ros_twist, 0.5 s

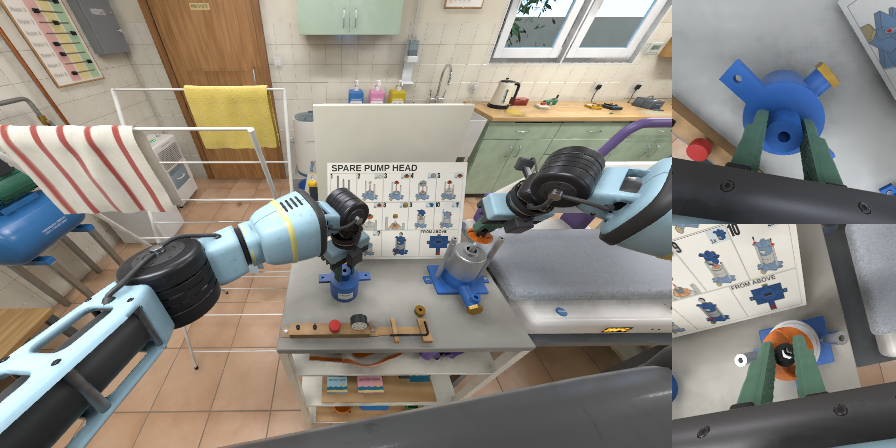R 461 -421 210, 46 -7 -88, -15 -99 -1, 19. L 479 -91 77, 0 -1 -100, 48 -88 1, 31. Base. Head -8 40. Camera 105 -13 566, 76 -11 -64, -15 -99 0

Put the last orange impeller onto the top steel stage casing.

right_twist: {linear: {x: 0.000, y: 0.000, z: 0.000}, angular: {x: 0.00, y: 0.00, z: 0.00}}
right_gripper: {position: 0.000}
left_twist: {linear: {x: 0.000, y: 0.000, z: -0.002}, angular: {x: 0.00, y: 0.00, z: 0.00}}
left_gripper: {position: 0.048}
cmd_vel: {linear: {x: 0.000, y: 0.000}, angular: {z: 0.000}}
head: {pan: 0.00, tilt: 0.00}
